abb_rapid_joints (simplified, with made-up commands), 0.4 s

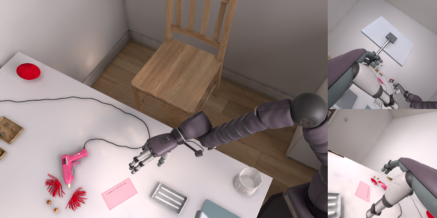R joints 1 22 -30 111 -61 -45 31, 697 -402 861, 61 15 -78, 75 19 63, 114, tips 15 -22 138, 24 108 141, 7 109 141, -9 32 70, -22 32 62. L joints 6 0 -7 129 104 66 -68, 474 70 1022, 10 -100 -1, -95 -9 -31, 114, tips 15 24 137, 21 -109 141, 4 -109 141, -13 -110 136, -28 -111 118. Torso joints 314. Camera 693 5 1921, -9 -51 -86, -97 25 -4
T_ROB_R: MoveAbsJ [1.0,21.6,-29.6,111.1,-61.3,-45.2,31.1], v10, fine, tool0;
T_ROB_R: g_MoveTo 114.2;
T_ROB_R: Set_thumb [15.4,-22.1,138.2];
T_ROB_R: Set_index [23.8,108.3,140.8];
T_ROB_R: Set_middle [6.7,108.6,141.0];
T_ROB_R: Set_ring [-8.8,32.4,70.0];
T_ROB_R: Set_little [-22.3,32.1,62.3];
T_ROB_L: MoveAbsJ [6.4,-0.2,-6.7,128.7,104.0,65.9,-68.3], v10, fine, tool0;
T_ROB_L: g_MoveTo 114.2;
T_ROB_L: Set_thumb [15.0,24.4,137.4];
T_ROB_L: Set_index [21.1,-109.3,140.6];
T_ROB_L: Set_middle [4.0,-109.3,140.5];
T_ROB_L: Set_ring [-12.5,-110.0,135.9];
T_ROB_L: Set_little [-28.0,-111.1,118.1];
Set_torso [314.3];

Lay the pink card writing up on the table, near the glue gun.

T_ROB_R: MoveAbsJ [0.6,13.8,-30.3,114.2,-67.7,-43.2,35.2], v150, fine, tool0;
T_ROB_R: Set_thumb [15.6,-24.2,137.2];
T_ROB_R: Set_index [23.8,108.9,140.7];
T_ROB_R: Set_middle [6.7,109.8,140.8];
T_ROB_R: Set_ring [-8.8,32.4,70.1];
T_ROB_R: Set_little [-22.2,31.9,61.7];
T_ROB_L: MoveAbsJ [6.3,-0.2,-6.7,128.6,104.0,65.8,-68.3], v10, fine, tool0;
